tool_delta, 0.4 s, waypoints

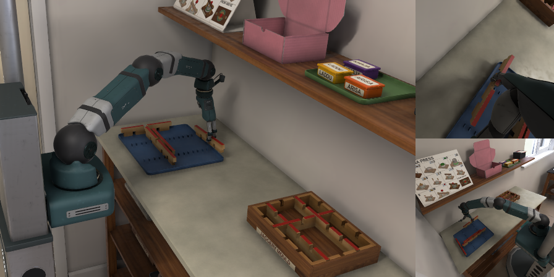R 26 812 1881, -20 78 60, 31 63 -71, 96, tips 15 -36 106, 24 130 107, 2 131 108. Base. Camera 908, 2 42 91, 100 -5 0

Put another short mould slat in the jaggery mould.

R489503433499492489500t500500500i489503497m510495503
